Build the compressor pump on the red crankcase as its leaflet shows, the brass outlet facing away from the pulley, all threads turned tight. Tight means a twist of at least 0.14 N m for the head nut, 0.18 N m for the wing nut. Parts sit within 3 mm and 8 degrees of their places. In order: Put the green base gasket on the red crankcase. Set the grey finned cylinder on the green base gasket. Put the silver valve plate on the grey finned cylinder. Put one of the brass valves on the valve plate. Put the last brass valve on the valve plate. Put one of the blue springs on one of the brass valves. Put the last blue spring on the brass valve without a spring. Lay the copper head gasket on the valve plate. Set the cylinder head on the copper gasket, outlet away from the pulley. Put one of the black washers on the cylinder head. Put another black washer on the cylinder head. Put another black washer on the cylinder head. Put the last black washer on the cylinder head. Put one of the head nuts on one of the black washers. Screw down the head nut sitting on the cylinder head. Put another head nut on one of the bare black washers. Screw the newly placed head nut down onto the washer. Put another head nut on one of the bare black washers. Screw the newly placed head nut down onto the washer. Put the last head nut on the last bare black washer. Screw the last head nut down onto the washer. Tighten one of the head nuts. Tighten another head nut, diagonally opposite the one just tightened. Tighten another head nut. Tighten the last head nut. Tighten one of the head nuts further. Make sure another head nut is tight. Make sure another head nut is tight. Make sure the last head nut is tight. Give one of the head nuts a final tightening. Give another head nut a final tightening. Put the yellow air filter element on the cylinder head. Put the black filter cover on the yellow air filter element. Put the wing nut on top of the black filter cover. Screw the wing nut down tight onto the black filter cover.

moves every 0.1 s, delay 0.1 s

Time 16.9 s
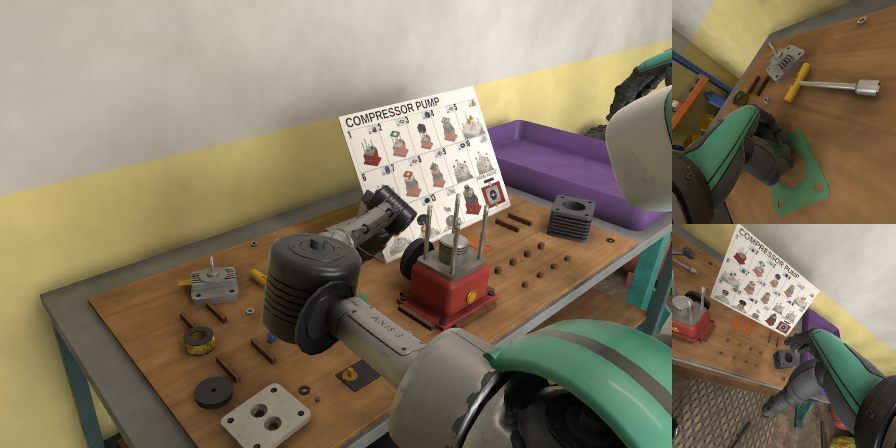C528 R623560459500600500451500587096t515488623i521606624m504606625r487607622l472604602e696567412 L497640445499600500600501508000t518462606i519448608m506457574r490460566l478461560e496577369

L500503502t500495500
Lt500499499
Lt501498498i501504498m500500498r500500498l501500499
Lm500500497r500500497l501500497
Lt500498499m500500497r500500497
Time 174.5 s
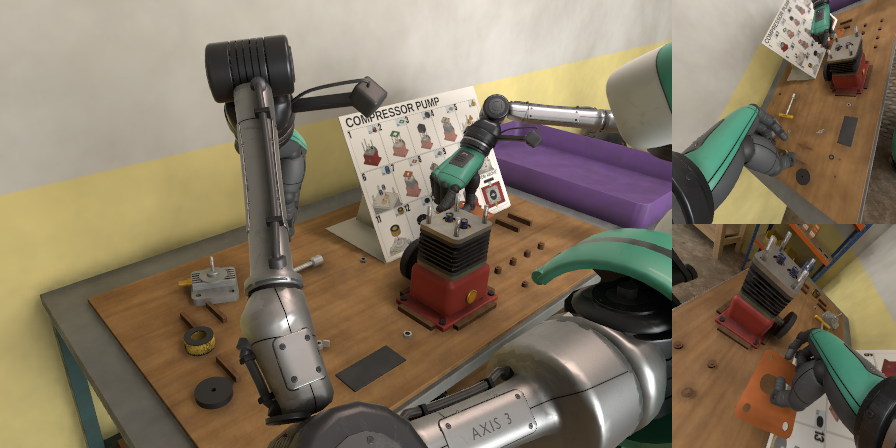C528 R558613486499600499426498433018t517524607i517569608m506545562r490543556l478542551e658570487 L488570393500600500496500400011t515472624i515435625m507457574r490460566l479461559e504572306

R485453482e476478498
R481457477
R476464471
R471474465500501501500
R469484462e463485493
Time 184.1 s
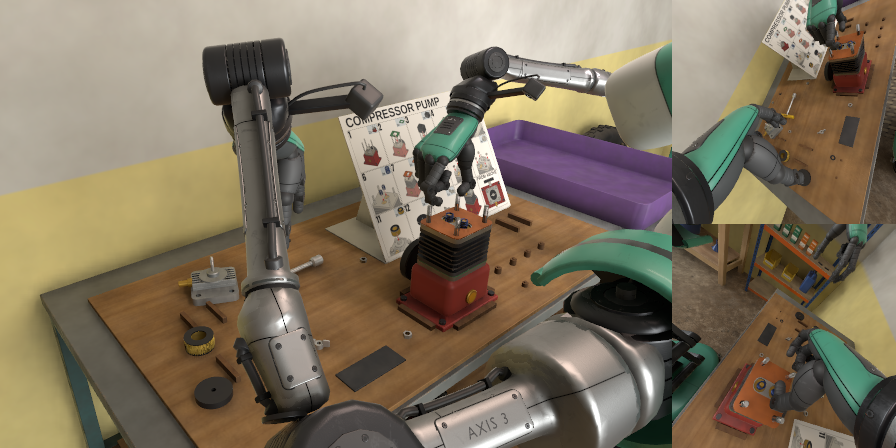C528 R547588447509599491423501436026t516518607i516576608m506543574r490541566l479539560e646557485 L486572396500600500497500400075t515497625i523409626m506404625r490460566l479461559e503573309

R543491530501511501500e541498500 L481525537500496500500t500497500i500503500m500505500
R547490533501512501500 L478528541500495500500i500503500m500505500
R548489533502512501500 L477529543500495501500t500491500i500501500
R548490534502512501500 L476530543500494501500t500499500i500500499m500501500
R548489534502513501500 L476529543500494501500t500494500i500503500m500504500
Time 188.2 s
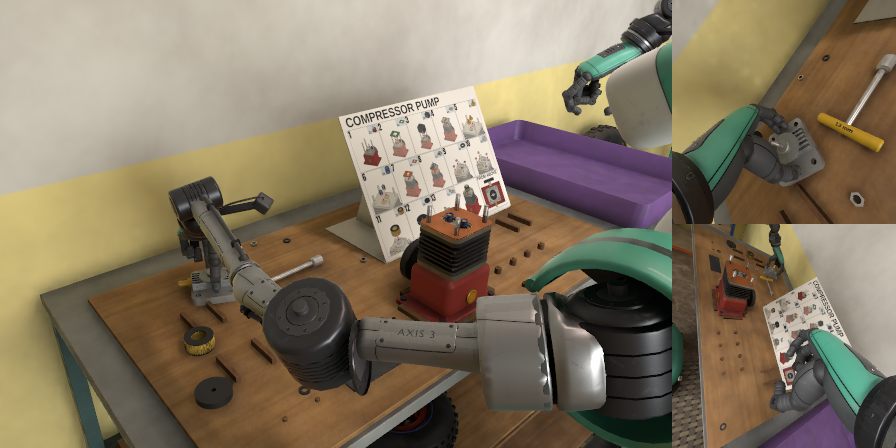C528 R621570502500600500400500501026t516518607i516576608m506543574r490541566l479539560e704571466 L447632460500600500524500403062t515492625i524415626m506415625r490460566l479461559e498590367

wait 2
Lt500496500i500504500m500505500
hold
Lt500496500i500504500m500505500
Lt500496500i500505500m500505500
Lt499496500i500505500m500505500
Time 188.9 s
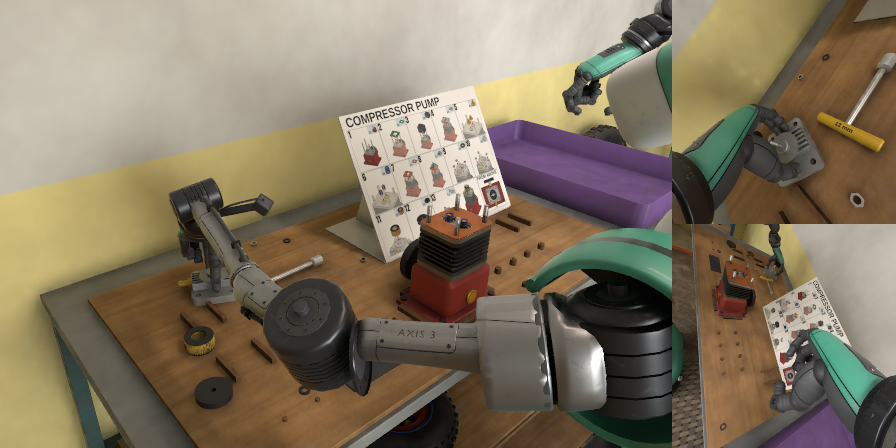C528 R621570502500600500400500501026t516518607i516576608m506543574r490541566l479539560e704571466 L447632460500600500524500403053t516488625i524419626m506420626r490460566l479461559e498590367

Lt499496500i500505500m500505500
Lt500496500i500506500m500505500
Lt500501500i500506500m500502500
Li500506500m500500499
Lt500492499i500503499m500505499
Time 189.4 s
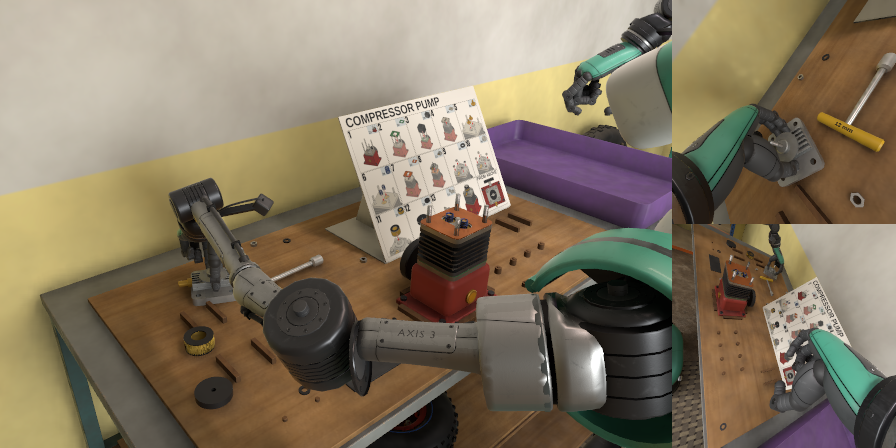C528 R621570502500600500400500501026t516518607i516576608m506543574r490541566l479539560e704571466 L447632460500600500524500403044t515486625i524428626m506425626r490460566l479461559e498590367

Lt502476495i499510497m500512496r500500498l500499498
Lt503464489i498517495m499517494r500500497l501500497
Lt503463488i498519495m499518494r500500497l501500497
Lt503463488i497520494m499519493r500500497l501500498
Lt503464488r500500497l500500498
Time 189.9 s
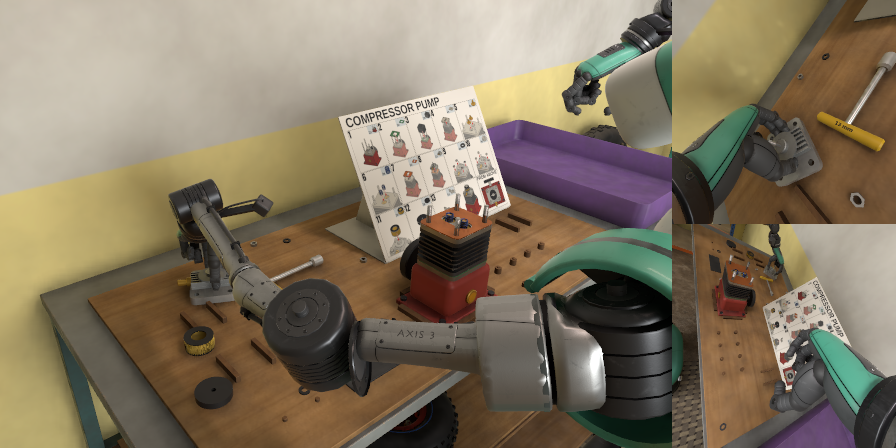C528 R621570502500600500400500501026t516518607i516576608m506543574r490541566l479539560e704571466 L447632460500600500524500403036t515480624i524429625m506428625r490460562l479461556e498590367

Lr500500497l500500498
Lr500500497l500500498
hold
Lt502464488m500519493r500499497l500499498
hold
hold
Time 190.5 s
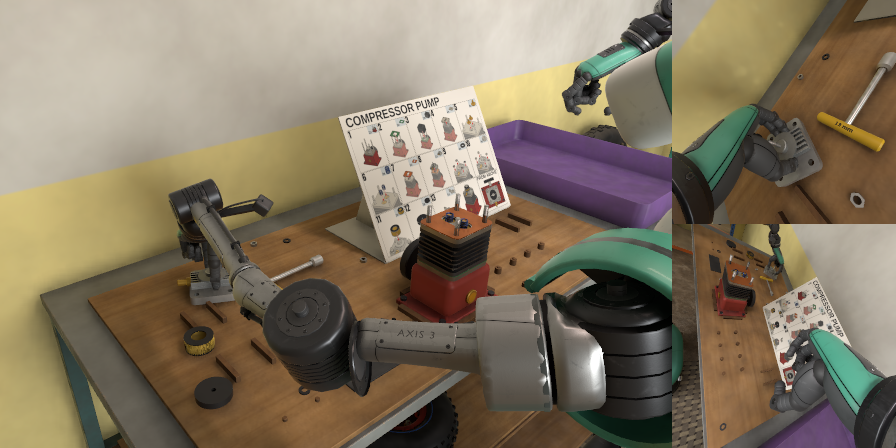C528 R621570502500600500400500501026t516518607i516576608m506543574r490541566l479539560e704571466 L447632460500600500524500403036t515480624i523429625m506429625r490459558l479460553e498590367

L503498499r499499499l500499499
L503497499
L503497499
Lr500498499l500499499
hold
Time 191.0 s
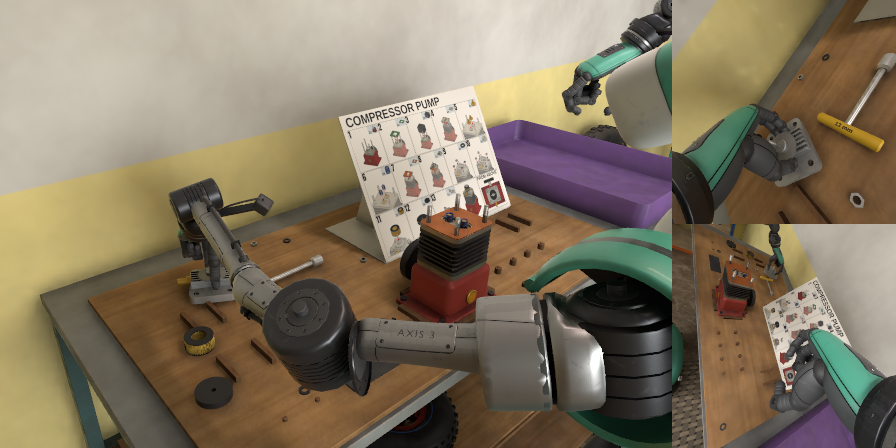C528 R621570502500600500400500501026t516518607i516576608m506543574r490541566l479539560e704571466 L447632460500600500524500403036t515480624i523429625m506428625r490457556l478458551e498590367

hold
L503497499
L503496499
L503494499
L502492499
L503488499
L505484499500499501500
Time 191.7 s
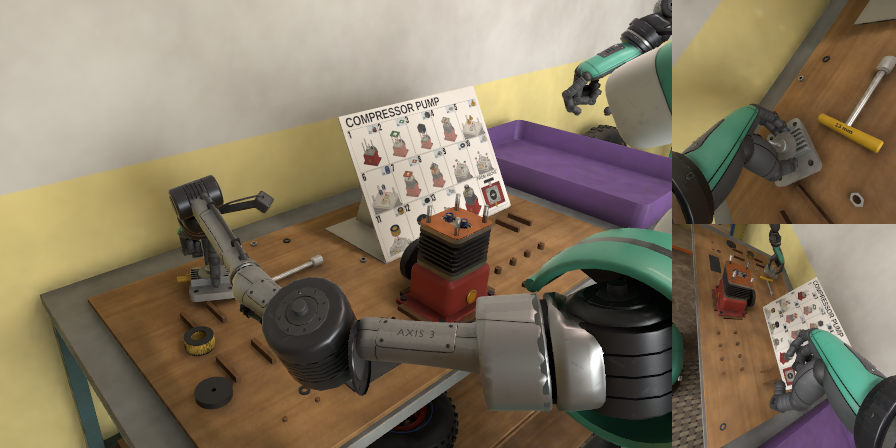C528 R621570502500600500400500501026t516518607i516576608m506543574r490541566l479539560e704571466 L447630460500600500524500403036t515480624i523429625m506428625r490457556l478458551e498589367

L516479498500495501500
L529477497500489500500e494495480
L541478497500484500500
L547480496500482500500
L550482496500481500500
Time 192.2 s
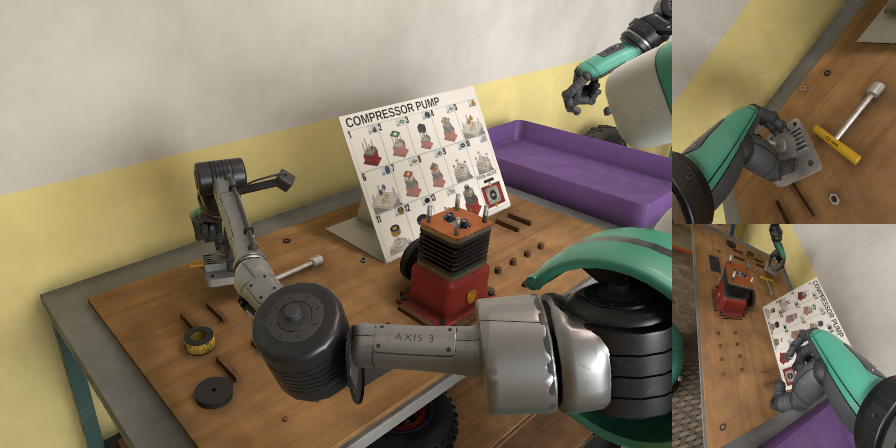C528 R621570502500600500400500501026t516518607i516576608m506543574r490541566l479539560e704571466 L459620459500600500540500408036t515480624i523429625m506428625r490457556l478458551e496587357

L551483496500480500500
L551482497500480500500
L551482497500480500500
L551481497500480500500
L551482497500480500500e502493516
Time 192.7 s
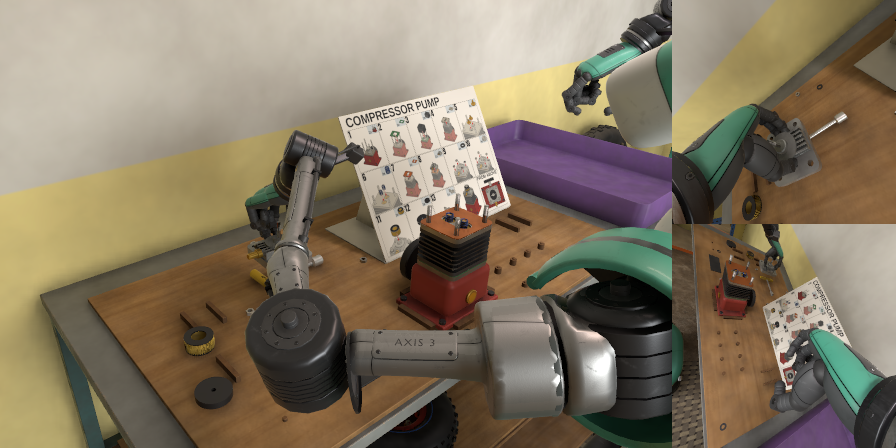C528 R621570502500600500400500501026t516518607i516576608m506543574r490541566l479539560e704571466 L483612457499600501568501427036t515480624i523429625m506428625r490457556l478458551e495586358

L547483498499482500500e503492520
L542485498499484500500t502464488i499520495e504494520
L531489498499488500500e504496516
L521493499499492500500
L510496499
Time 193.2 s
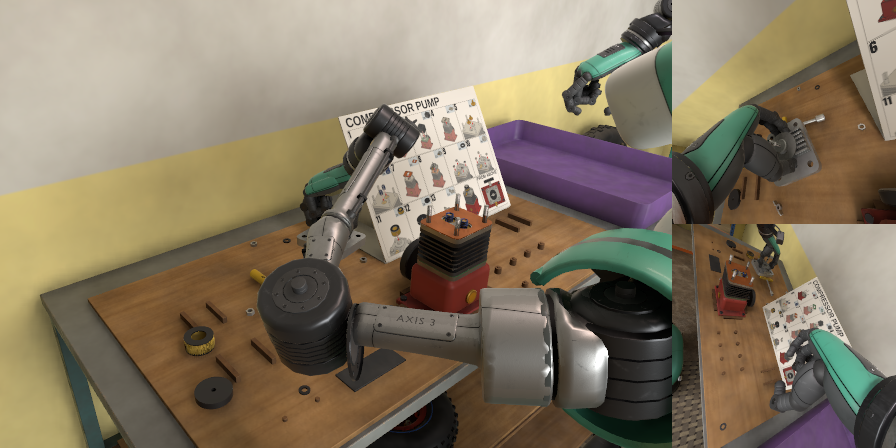C528 R621570502500600500400500501026t516518607i516576608m506543574r490541566l479539560e704571466 L503605456499600501585502448036t513480624i524430625m506428625r490457556l478458551e497583367

L505498500
hold
L502499500
hold
Lt505464488m499520492
hold
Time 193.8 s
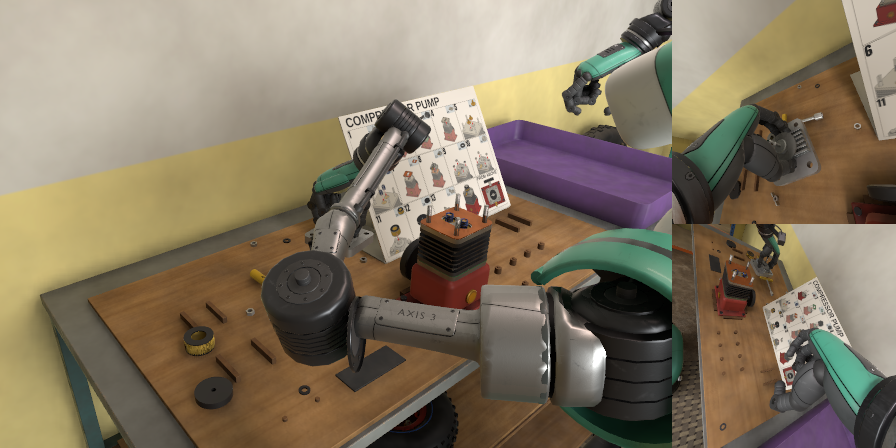C528 R621570502500600500400500501026t516518607i516576608m506543574r490541566l479539560e704571466 L504605456499600500586501450036t513480624i524430625m506428625r490457556l478458551e498583368

L502501500
L502501501
hold
hold
hold
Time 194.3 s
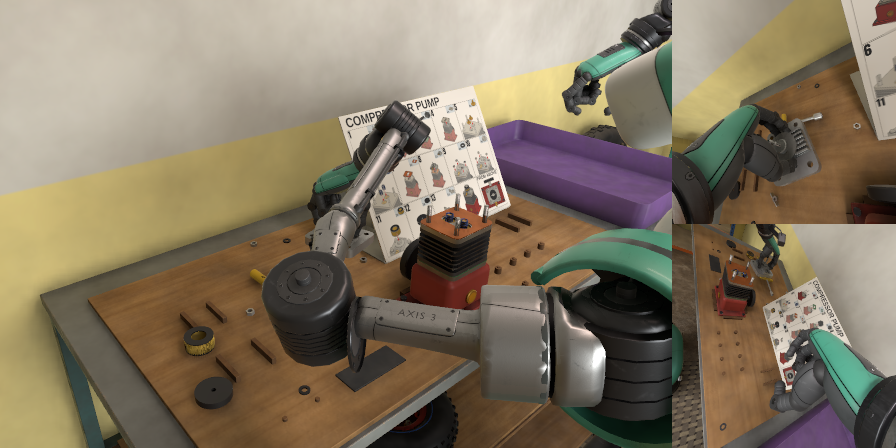C528 R621570502500600500400500501026t516518607i516576608m506543574r490541566l479539560e704571466 L504605456499600500586501450036t514480624i524430625m506428625r490457556l478458551e498583368

B499498504
B496492515
B492483531
B489474547
B486467559
B484461569
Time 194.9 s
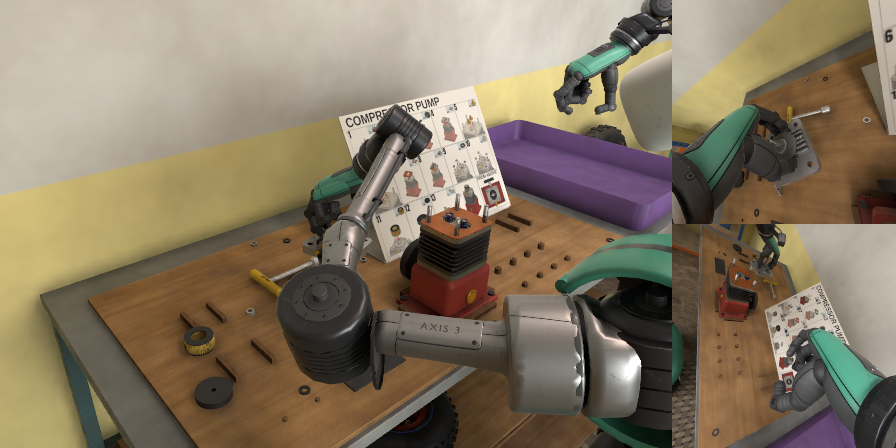C528 R616570504500600500400500491026t516518607i516576608m506543574r490541566l479539560e702571479 L504605447499600500591501458036t514480624i524430625m506428625r490457556l478458551e509583357

B483458574
Lt505464488 B483458575
B484461571
B486465563
B488472551
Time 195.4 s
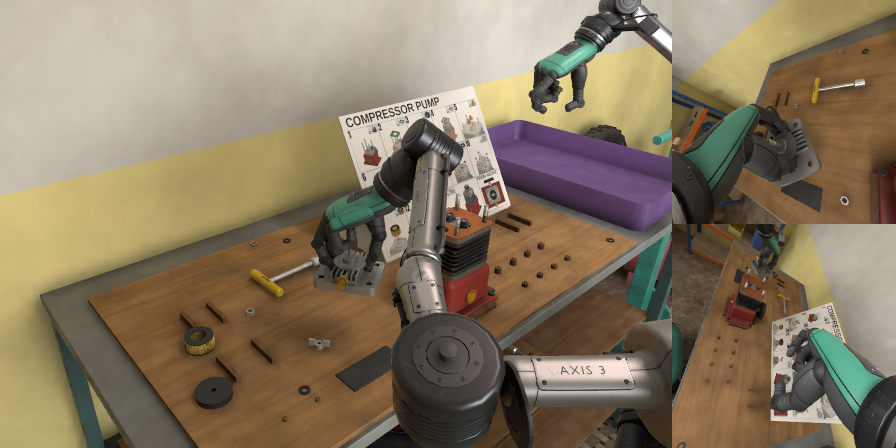C528 R603570507500600500406500467026t516518607i516576608m506543574r490541566l479539560e692571503 L509605423499600500598501482036t515480624i524430625m506429625r490457556l478458551e535583337

B491480536
B495489519
hold
hold
hold
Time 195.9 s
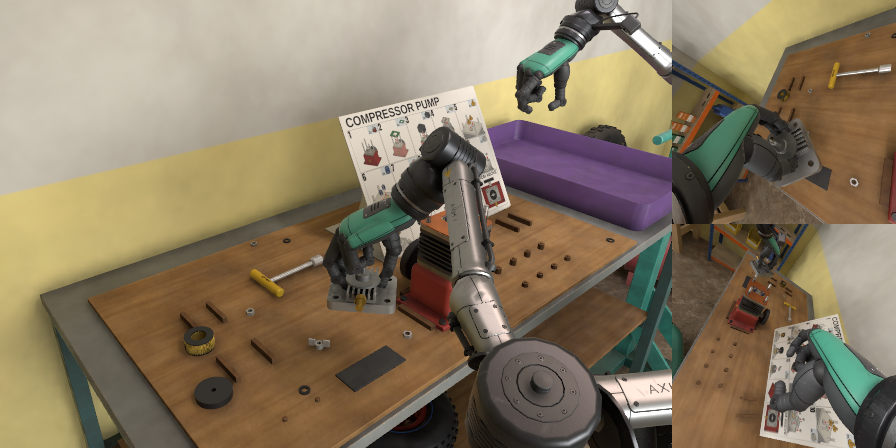C528 R598570507500600500409500459026t516518607i516576608m506543574r490541566l479539560e688571509 L511605416499600500600501491036t515480624i524430626m506429625r490457556l478458551e543583333

hold
hold
L506494502500498500500
L511489504500496500500
L519478507500493500500e498481508
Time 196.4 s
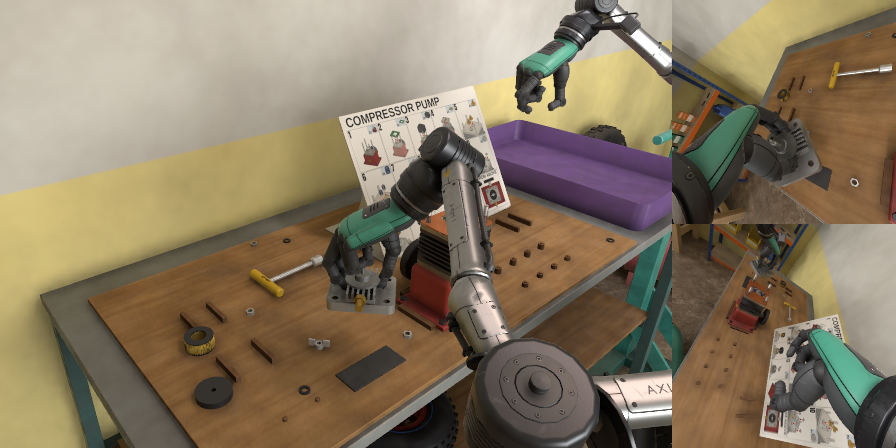C528 R598570507500600500409500459026t516518607i516576608m506543574r490541566l479539560e688571509 L512604416499600500600501493036t515480624i524430626m506429625r490457556l478458551e543582335

L528469511500489500500e499463512
L535461513500486501500e501454516
L539459515500484501500e506447522
L543463517500483500500e512440523
L545468518500481500500e521433522
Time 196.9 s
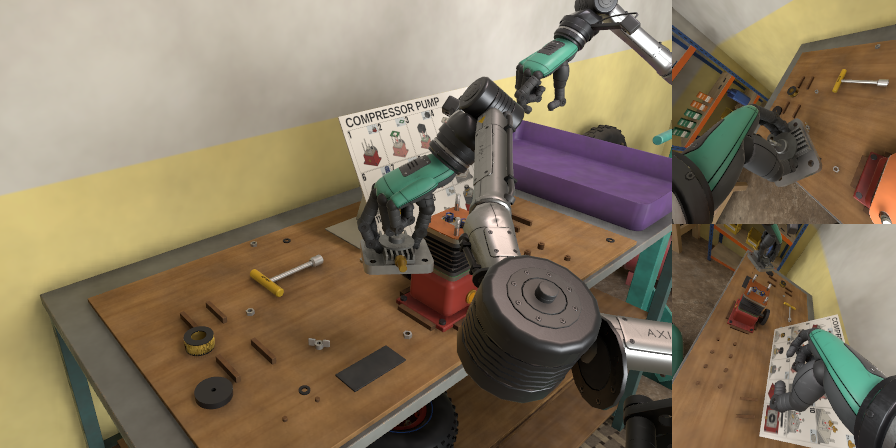C528 R598570507500600500409500459026t516518607i516576608m506543574r490541566l479539560e688571509 L527588422499600500599501514036t515480624i524430626m506429625r490457556l478458551e545558346

L547477518500480500500e526440524
L548484518501480500500e529450524
L548492518501480500500e530460526
L547497518500480500500e530468526
L543498517500482500500e529475525
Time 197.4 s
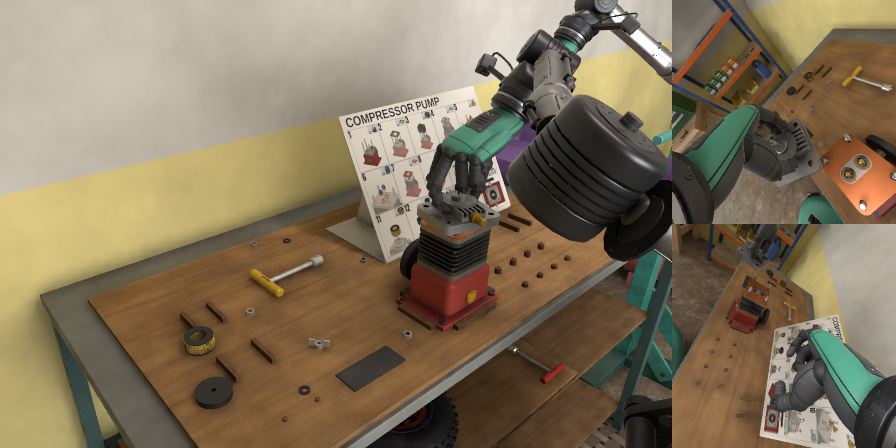C528 R598570507500600500409500459026t516518607i516576608m506543574r490541566l479539560e688571509 L550580430498600501588501547036t515480624i524430626m506429625r490457556l478458551e560533362

L539499515500484500500e526482521
L529500511500488500500e518489513
L519499507500493500500e510494506
L509499503500497499500e502497498
hold
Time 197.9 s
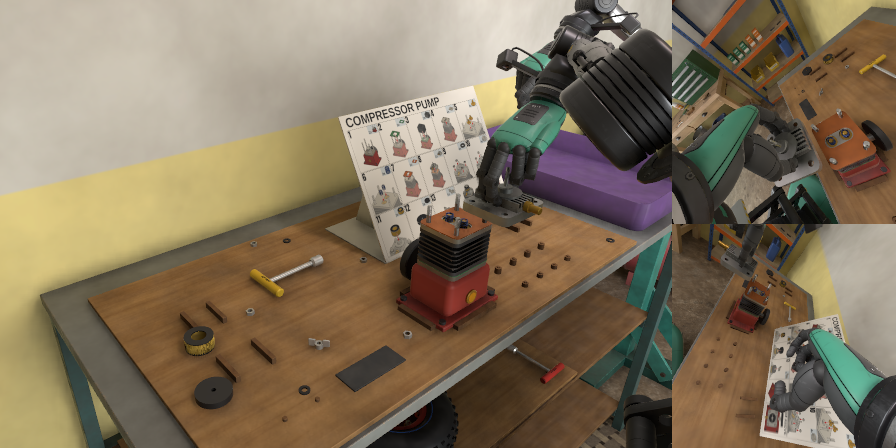C528 R598570507500600500409500459026t516518607i516576608m506543574r490541566l479539560e688571509 L564580436498600500576502565036t515480624i524430626m506429625r490457556l478458551e570528372

hold
hold
L502499501
hold
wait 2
L498500505
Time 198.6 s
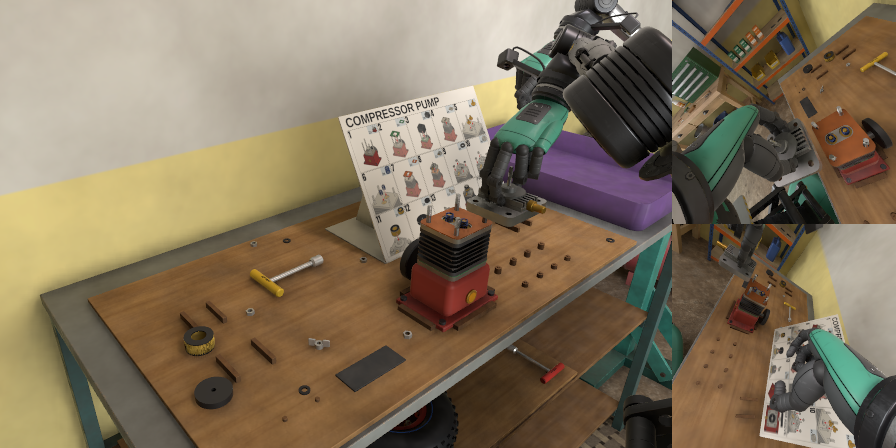C528 R598570507500600500409500459026t516518607i516576608m506543574r490541566l479539560e688571509 L565580436499600500576501565036t515480624i524430626m506429625r490457556l478458551e570528372

L493501511501499501500e499501501
L485503520e498507508
L478504527e495516515
L475506531501500501500e494521519
L477506529501499502500e496520518
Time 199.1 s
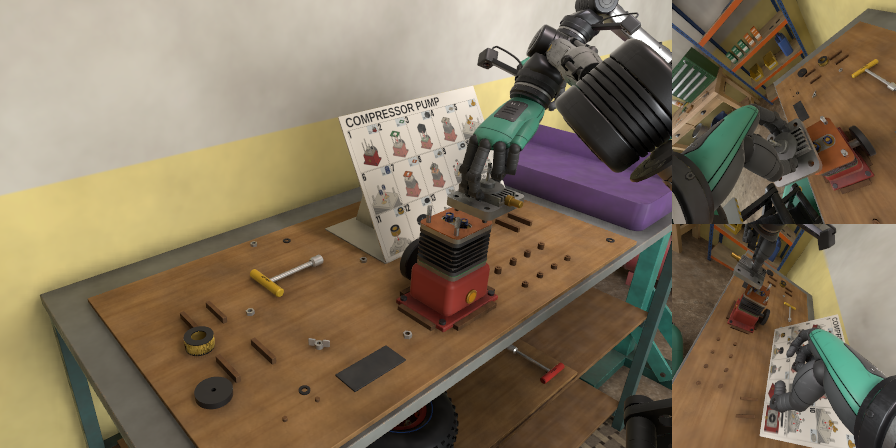C528 R598570507500600500409500459026t516518607i516576608m506543574r490541566l479539560e688571509 L556582446498600501575501566036t515480624i524430626m506429625r490457556l478458551e571533380

L485506520e496515511
L493507510e494510503
L498505504
hold
hold
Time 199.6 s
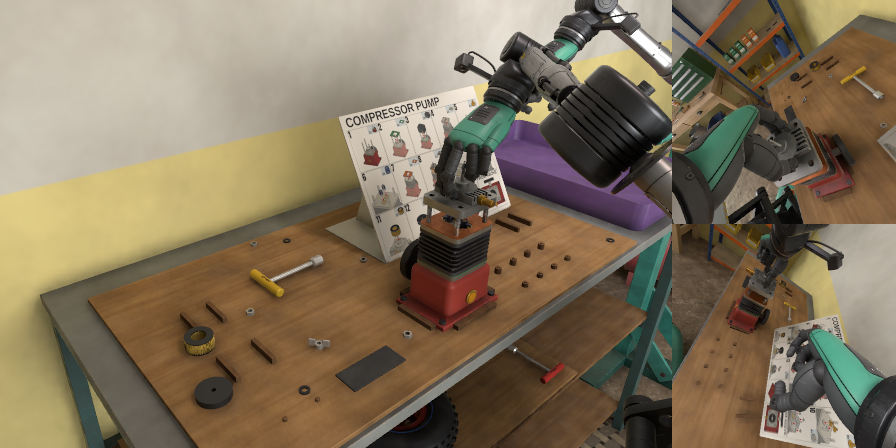C528 R598570507500600500409500459026t516518607i516576608m506543574r490541566l479539560e688571509 L551585451497600501574502567036t515480624i524430626m506429625r490457556l478458551e571538385

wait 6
L502501500
L502503500
L502505500
L502505501499501500500
L502505501
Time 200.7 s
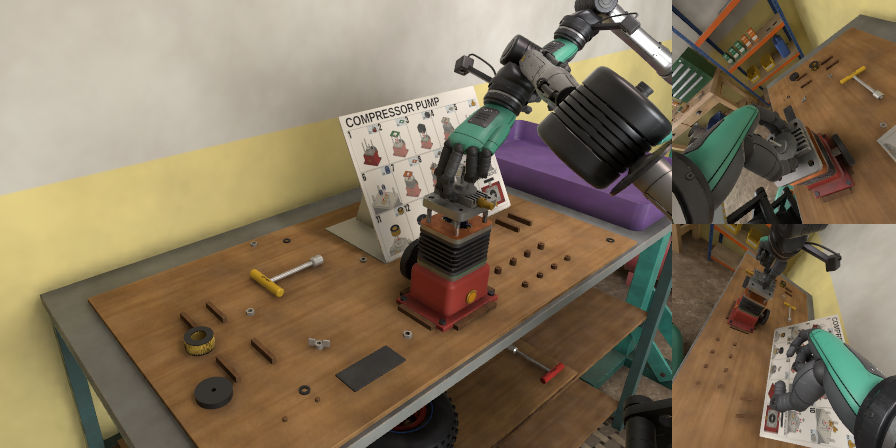C528 R598570507500600500409500459026t516518607i516576608m506543574r490541566l479539560e688571509 L551586451496600502574502567036t515480624i524430626m506429625r490457556l478458551e570539384

L502504501i497520493m500520491e491505495
L501505501
L501505500
L502505500
L502504501
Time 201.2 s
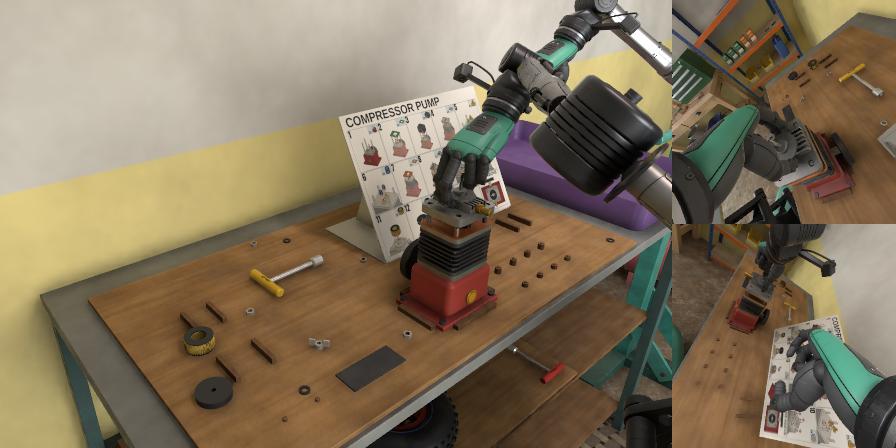C528 R598570507500600500409500459026t516518607i516576608m506543574r490541566l479539560e688571509 L551589451496600501575502566036t515480624i524430625m507429625r490457556l478458551e569541384

L502505501
L502505501
L502505501
L502504501
L502504501
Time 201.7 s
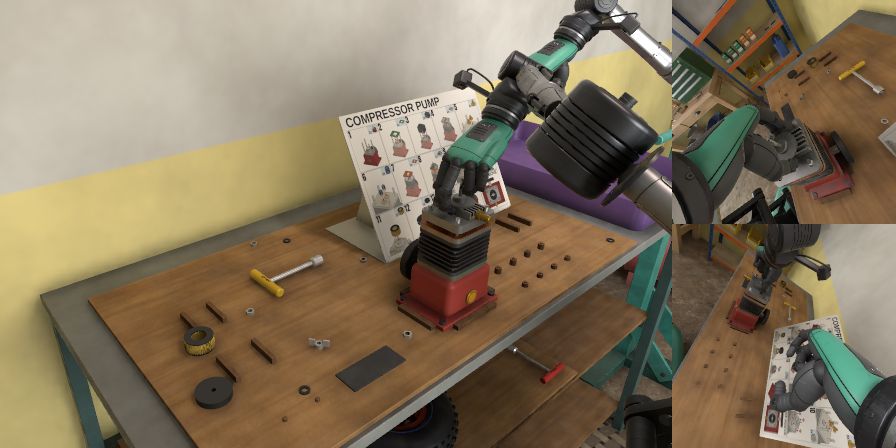C528 R598570507500600500409500459026t516518607i516576608m506543574r490541566l479539560e688571509 L551592451497600501575502566036t515480624i524430625m507429625r490457556l478458551e568542385

L501504501e491506494
hold
hold
hold
L502502500500500501500t501481496i499510498m500510497
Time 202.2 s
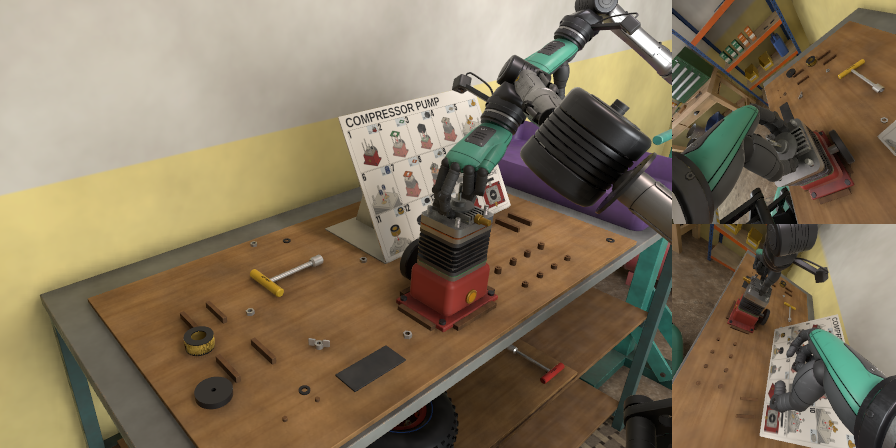C528 R598570507500600500409500459026t516518607i516576608m506543574r490541566l479539560e688571509 L551593451497600501575502566036t516480624i524430625m507429625r490457556l478458551e567543385

Lt500501500i500501500m500501500
Li500499500m500499500
Lt500501500i500499500m500499500
Lt500501500i500498500m500498500
Lt500502500i500498500m500498500
Lt499508500i499491500m500491500r500502503l500502503
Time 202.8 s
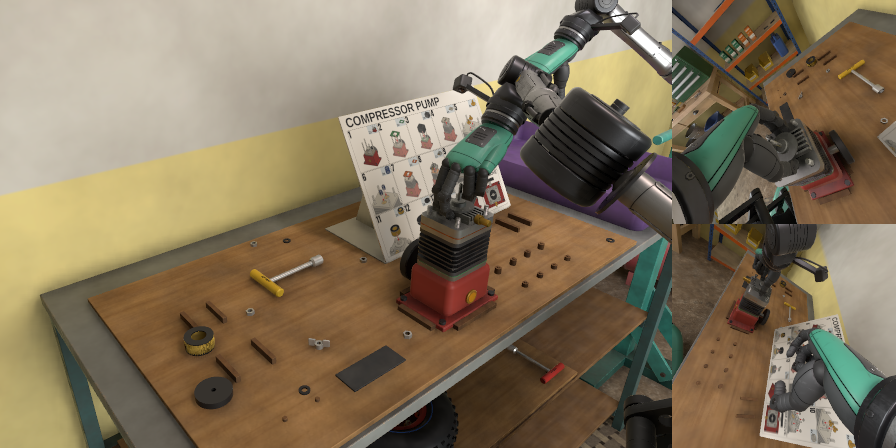C528 R598570507500600500409500459026t516518607i516576608m506543574r490541566l479539560e688571509 L551593451496600502575502566042t516483624i524427626m507426625r490457556l478458551e567543384

Lt499511500i499490500m500488499r500501503l500501503
Lt499510500m500492500r500502506l501502506
Lt499507500m500498500r500500504l501500504
Lr500500502l500500503
Lr500500502l500500502
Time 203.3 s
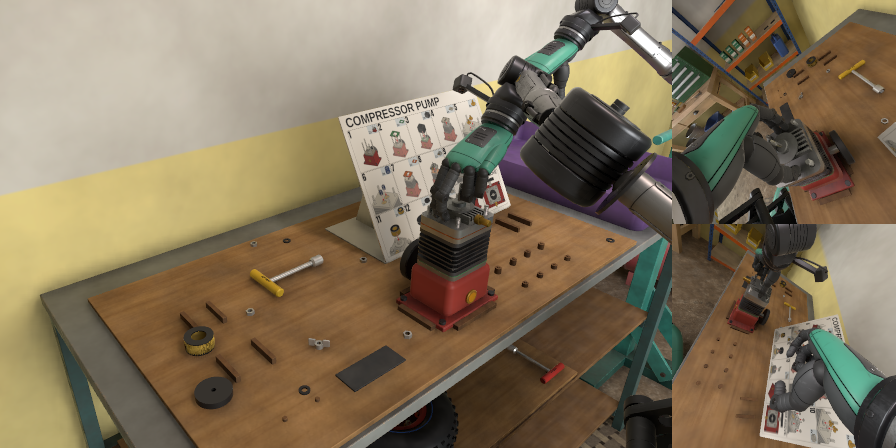C528 R598570507500600500409500459026t516518607i516576608m506543574r490541566l479539560e688571509 L551593451496600502575502566062t515493624i523417626m507416625r490459563l478460558e567543384

Lt500501500r500500502
Lt500500501r500500502
Lt500499500r500500502l500500501
hold
L502500502t500498500r500501501l501501501
L501495501r500501501
L501486501t500498500
L502476501
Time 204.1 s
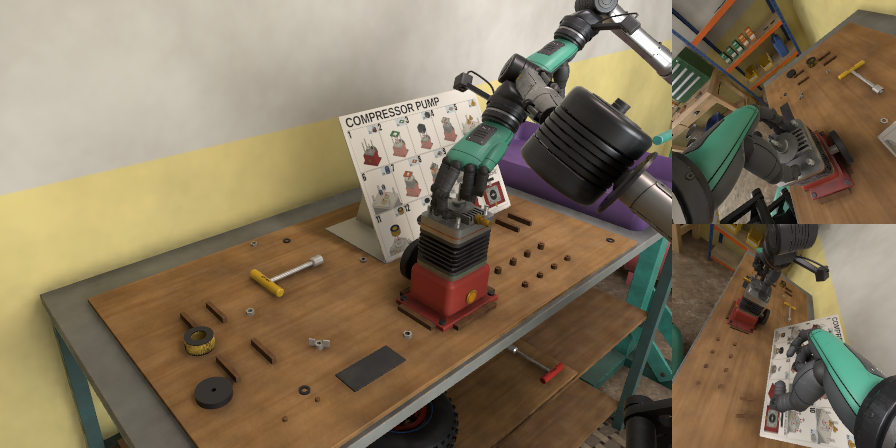C528 R598570507500600500409500459026t516518607i516576608m506543574r490541566l479539560e688571509 L551591451496600501575502566059t515491624i523417626m507416625r490460566l479461559e567542384

L503469501t500499500
L502465501
L501468501
L502477501
L502488501
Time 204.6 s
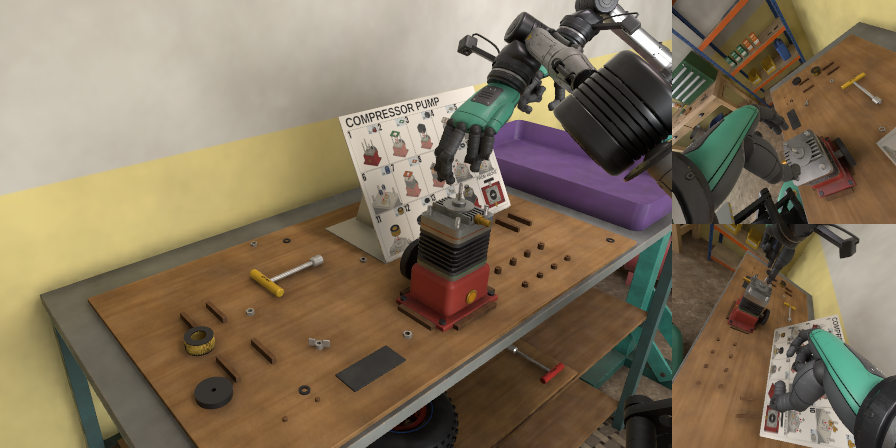C528 R598570507500600500409500459026t516518607i516576608m506543574r490541566l479539560e688571509 L551576451496600501575502566058t515490624i523417626m507416625r490460566l479461559e575533384

L501495501
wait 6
L501501501
hold
L501501501
hold
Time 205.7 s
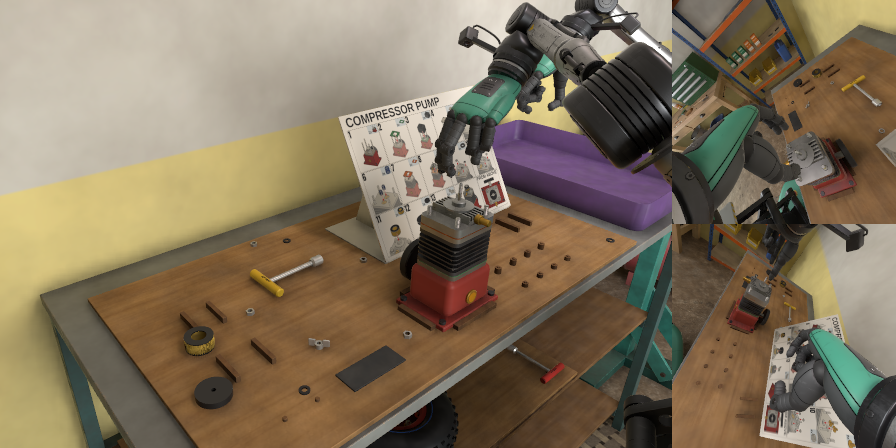C528 R598570507500600500409500459026t516518607i516576608m506543574r490541566l479539560e688571509 L551574451496600501575502566058t515490624i523417626m507416625r490460566l479461559e576533384

hold
Li500499500m499501500
Lt500505501i498493501m499512496
Lt500513501i495485501m498529481
Lt500518499i494482498m499534463
Lt500516498i494487497m501525461
Lm501510474
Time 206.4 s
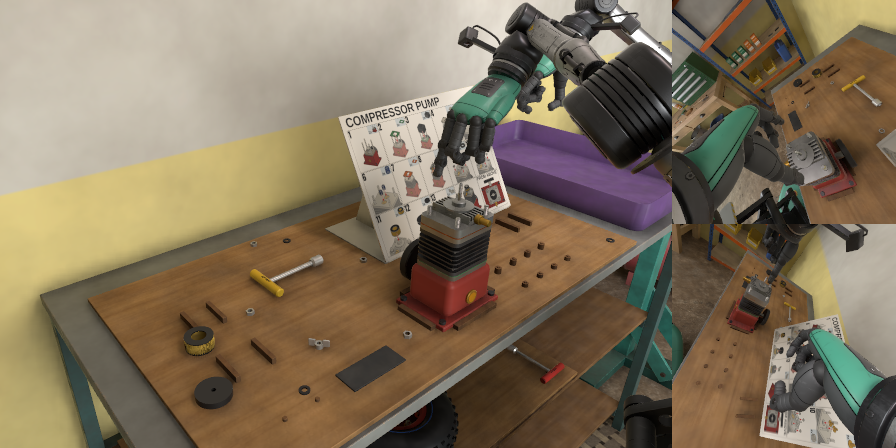C528 R598570507500600500409500459026t516518607i516576608m506543574r490541566l479539560e688571509 L551574451496600501575502566067t515508624i517399625m505454589r490460566l479461559e576533384

Lm501503489
Lm500501494
Lm500500496
L500501498t500490501i500505501e495496491
L497501492t500485501i500511501
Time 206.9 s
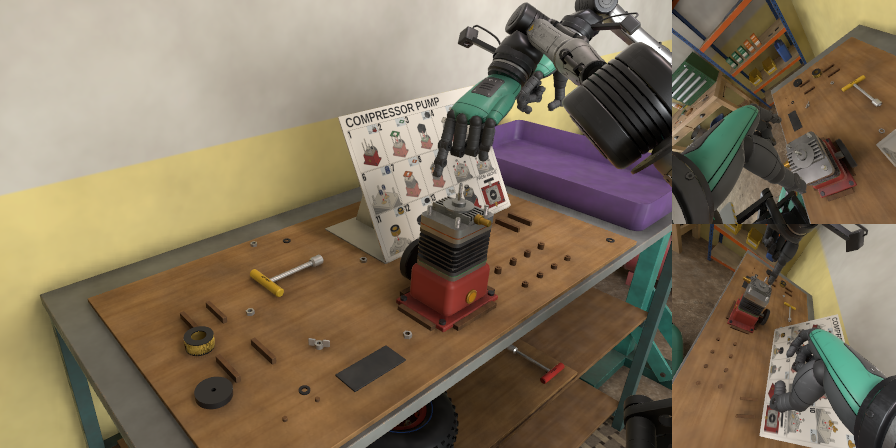C528 R598570507500600500409500459026t516518607i516576608m506543574r490541566l479539560e688571509 L551575451496600501575502566068t515509624i515396624m506457575r490460566l479461559e576532384

L492501482t500486498i500512501
L485501470500502500500t500489492i500512494
L480504463500507500500t501487485i500513487
L477508461500512499500t501490486i501512484
L478512467499517499500t501490491i501510489
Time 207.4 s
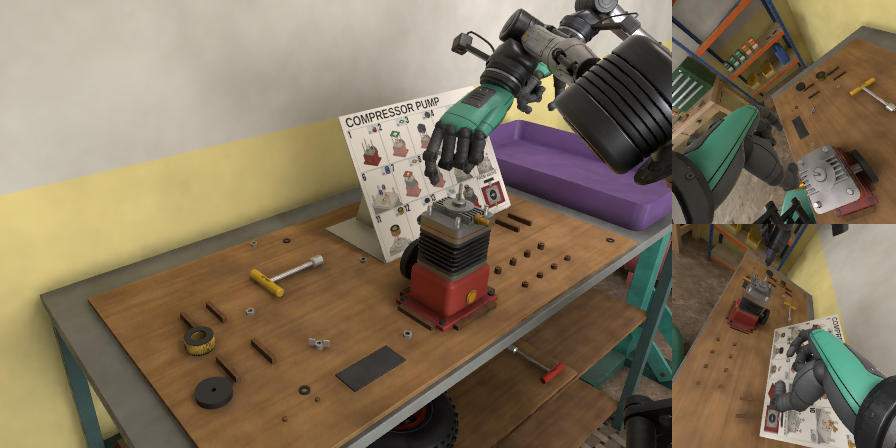C528 R598570507500600500409500459026t516518607i516576608m506543574r490541566l479539560e688571509 L542576436496600502581502559032t516486611i516420613m506456575r490460566l479461559e566529367

L481514476499519500500t501490496i501510495
L485514484499520501500i501510499
L486514487499519500500t500497499i500505500
L486514487499519500500t500496500i500502500
L485514486499520500500t500499499i501505498m500500498r500500499l500500499
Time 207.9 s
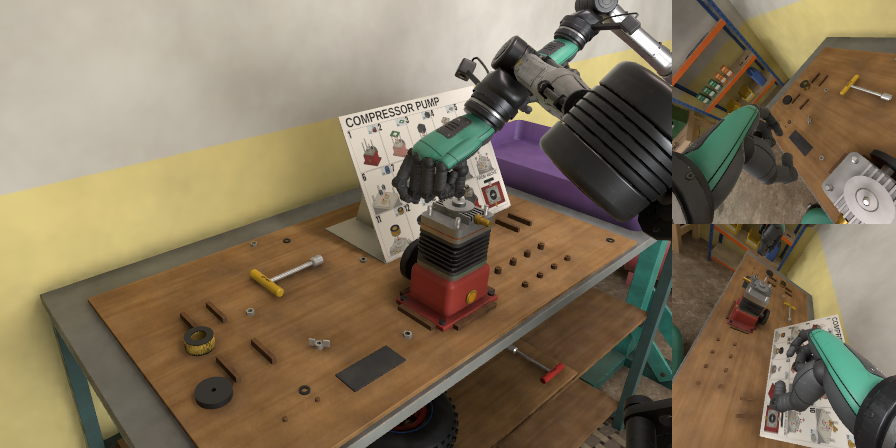C528 R598570507500600500409500459026t516518607i516576608m506543574r490541566l479539560e688571509 L533583426497600502596502529017t517476607i517431608m506457575r490460566l479461559e558532348

L485513486500520500500t500503500i501503500m500500499r500500501l500500501
L485514486500520500500t500499500i500502500r500500501l500500501e491513461
L486514486500519500500t500495499i500504499r500500499l500500499
L486514486499519500500t501487496i502511495m500500497r500500497l500500497
L486514486499520500500t501498500i500499500m500500501r499500500l501500500
